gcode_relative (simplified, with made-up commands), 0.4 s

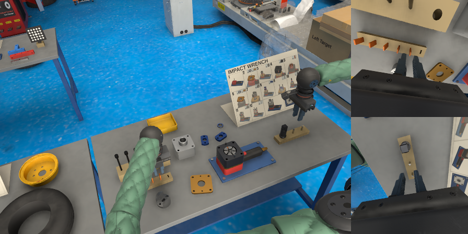R 564 -230 134, 0 0 -100, 98 -19 0, 24. L 704 433 81, 0 0 -100, -19 -98 0, 18. Camera 3 675 1035, 66 -33 -67, -52 -85 -9

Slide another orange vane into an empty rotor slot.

T1 G91 G1 X-0.1 Y-0.2 Z0.0
T2 G91 G1 X0.0 Y-1.5 Z-3.1
